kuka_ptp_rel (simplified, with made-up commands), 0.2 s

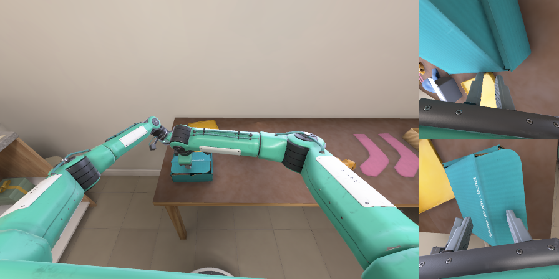R joints 73 2 -91 84 55 -84 -8, 585 126 166, 30 1 -95, -95 -4 -31, 58. L joints 58 29 -65 50 105 -72 -22, 722 194 78, -5 -65 -76, 47 66 -59, 20. Torso joints 749. Base. Head 3 44. Camera 140 7 743, 71 4 -70, 6 -100 0

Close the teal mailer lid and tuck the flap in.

R: PTP_REL {A1 0.00, A2 -0.11, A3 -0.02, A4 -0.16, A5 0.01, A6 0.01, A7 -0.05}
L: PTP_REL {A1 -0.07, A2 -4.63, A3 0.06, A4 -3.93, A5 -0.56, A6 -0.71, A7 -0.43}
